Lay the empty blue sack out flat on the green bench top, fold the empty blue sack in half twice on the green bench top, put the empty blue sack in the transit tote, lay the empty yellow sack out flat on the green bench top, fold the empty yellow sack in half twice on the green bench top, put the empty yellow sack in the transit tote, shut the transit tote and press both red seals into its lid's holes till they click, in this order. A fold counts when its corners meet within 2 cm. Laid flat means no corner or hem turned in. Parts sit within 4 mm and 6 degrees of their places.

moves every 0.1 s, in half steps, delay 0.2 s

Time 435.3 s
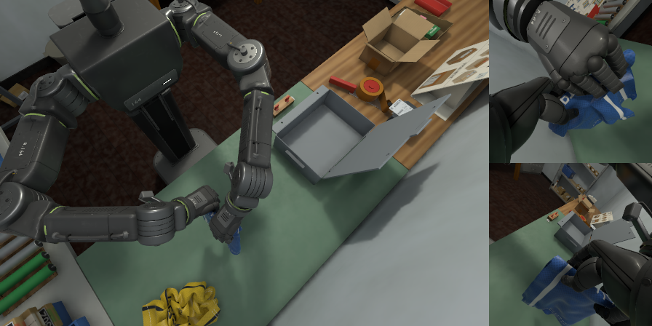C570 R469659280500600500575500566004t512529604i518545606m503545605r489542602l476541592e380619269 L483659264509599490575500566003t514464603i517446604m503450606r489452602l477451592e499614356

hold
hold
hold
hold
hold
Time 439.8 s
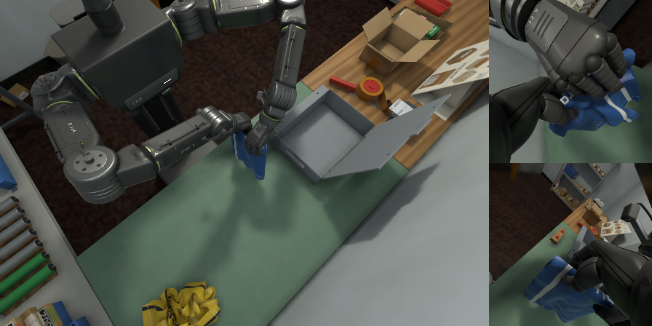C570 R491682346500600500575500566004t512529604i518545605m503545605r489542602l476541592e420614286 L505682330509599489575500567003t514464603i517446604m503450606r489452602l477451592e529619420

R408572422504500496500 L409572421506500494500
R410572427504500496500e407540452 L411570425503500494500
R411576428504500496500 L411574428503500494500
R414580428504500496500 L414576428503500494500
R417582428504500496500 L415582427503500494500e445528372
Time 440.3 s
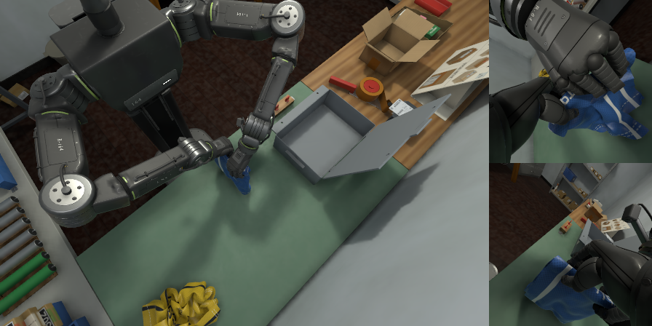C570 R475697331504600503575494566004t512529604i518545605m503545605r489542602l476541592e404623275 L489697315513599494574494567003t514464603i517446604m503450606r489452602l477451592e526619396

R418586429504500496500 L418584427503500494500e438538379
R420588431504500496500 L418588429503500494500
R421588432506500494500e432548496 L421586432504500493500e433576405
R424588435506500494500e397582503 L424586435504500493500e436602428
R428582436504500493500 L430582438504500493500e435618440
